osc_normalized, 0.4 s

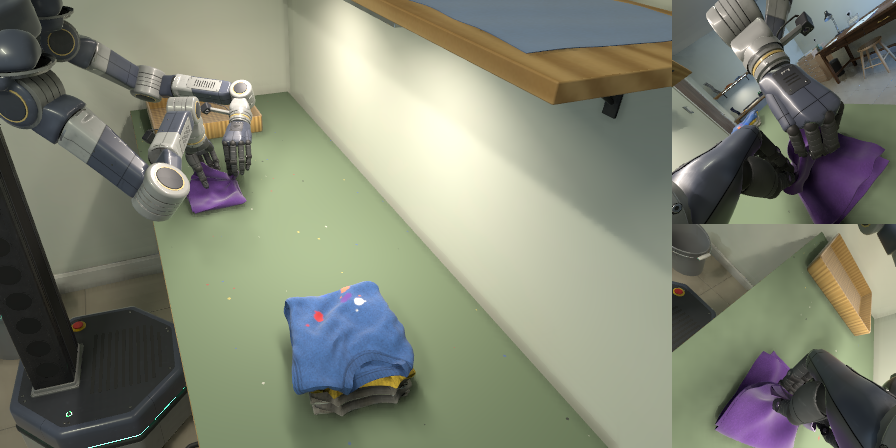R 394 1 833, 20 -28 -94, 0 96 -29, 0, tips 14 35 125, 21 49 125, 4 50 126, -14 50 123, -27 49 109. L 472 11 852, -12 -36 -93, 28 88 -38, 0, tips 15 -38 125, 20 -49 125, 5 -49 126, -12 -47 122, -28 -49 110. Base. Camera 336 -1324 1563, 26 79 -56, 95 -30 1

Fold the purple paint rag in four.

[0.007, 0.006, -0.015, 0.000, 0.000, 0.000, 1.00, 0.000, 0.000, 0.000, 0.000, 0.000, 0.000, 0.000, 0.000, 0.000, 0.000, 0.000, 0.000, 0.000, 0.000, 0.000, 0.000, 0.018, -0.020, 0.009, 0.002, -0.016, 1.00, 0.000, 0.000, 0.000, 0.000, 0.000, 0.000, 0.000, 0.000, 0.000, 0.000, 0.000, 0.000, 0.000, 0.000, 0.000, 0.000, 0.000, 0.000]
